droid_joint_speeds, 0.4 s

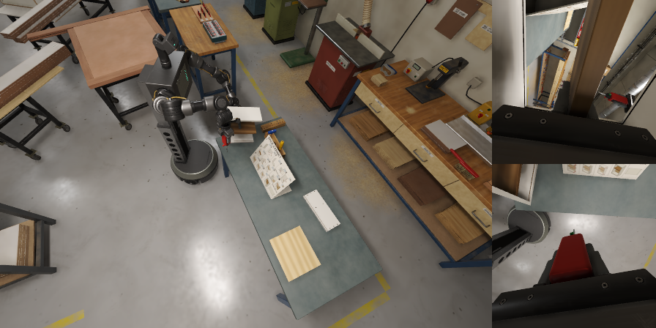R joints 144 41 -141 95 -77 36 -96, 507 -426 507, 0 0 -100, 72 -69 0, 42. L joints 50 18 -95 73 13 23 -26, 557 -93 199, 24 -97 -3, 15 1 99, 16. Torso joints 871. Base. Camera 672 -1170 1575, -2 48 -88, 99 10 4

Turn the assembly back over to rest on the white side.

[0.00, 0.00, 0.00, 0.00, 0.00, 0.00, 0.00, 0.71, 0.10, -0.03, -0.21, -0.08, 0.21, 0.00, -0.76, 1.00, 0.000, 0.000, 0.000, 0.000]
